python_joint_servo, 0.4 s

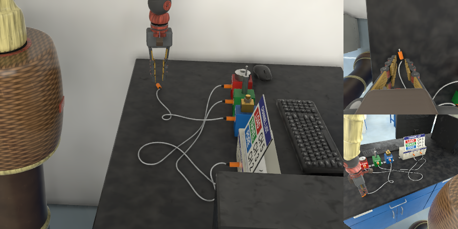R joints -45 55 15 86 0 24 -50, 473 441 60, 0 0 -100, 99 10 0, 25. Torso joints 403. Base. Camera 544 -1491 964, -1 87 -48, 100 2 2
arm.servo_j([-0.784, 0.963, 0.256, 1.495, -0.007, 0.418, -0.881])
arm.gripper.move(0.025)
torso.move(0.403)
base.move(0.000, 0.000, 0.000)

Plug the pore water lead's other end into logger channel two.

arm.servo_j([-0.785, 0.990, 0.259, 1.474, -0.006, 0.411, -0.872])
